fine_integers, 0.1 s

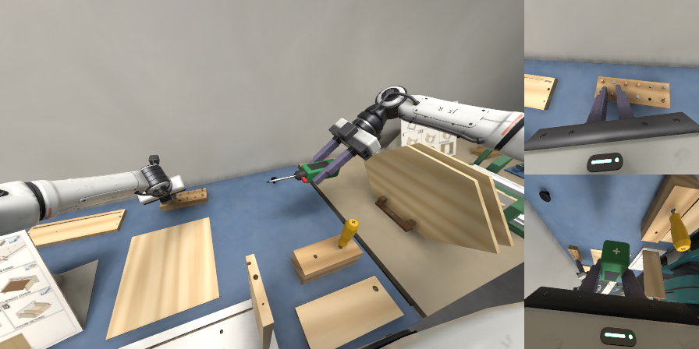R 480 -285 244, 0 71 -71, -100 0 0, 42. L 714 177 55, 57 14 -81, 24 -97 0, 20. Base. Camera 151 -26 566, 73 -23 -64, -30 -95 0
47994,-28529,24441,-17628,17547,7321,4168,71421,17718,5491,-28983,-3573,-9391,1968,0,0,0

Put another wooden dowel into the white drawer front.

47994,-28543,24520,-17622,17541,7325,3173,71428,17714,5227,-28983,-3576,-9408,1968,3,1,0
